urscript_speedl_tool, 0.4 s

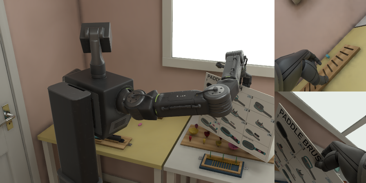R 456 576 1305, 1 100 0, 68 0 73, 0, tips 12 30 105, 16 42 105, 4 41 103, -11 38 102, -23 41 92. L -17 884 1777, 16 96 23, -51 29 -81, 23, tips 13 -14 104, 13 -64 105, 5 -37 62, -9 -34 55, -18 -33 50. Base. Camera 1758, -1 40 92, 100 4 0

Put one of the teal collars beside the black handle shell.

speedl(in_tool([-0.001, 0.000, 0.000, 0.00, 0.00, 0.00]), a=5) # right
rq_move(255) # right
set_thumb([0.000, 0.000, 0.000]) # right
set_index([0.000, 0.000, 0.000]) # right
set_middle([0.000, 0.000, 0.000]) # right
set_ring([0.000, 0.000, 0.000]) # right
set_little([0.000, 0.000, 0.000]) # right
speedl(in_tool([0.036, -0.196, 0.065, -0.26, -0.09, -0.28]), a=5) # left
rq_move(187) # left
set_thumb([0.000, 0.001, 0.000]) # left
set_index([0.000, -0.001, 0.000]) # left
set_middle([0.000, 0.001, 0.002]) # left
set_ring([0.003, 0.000, -0.001]) # left
set_little([0.000, 0.000, 0.000]) # left
set_base([0.000, 0.000, 0.000])
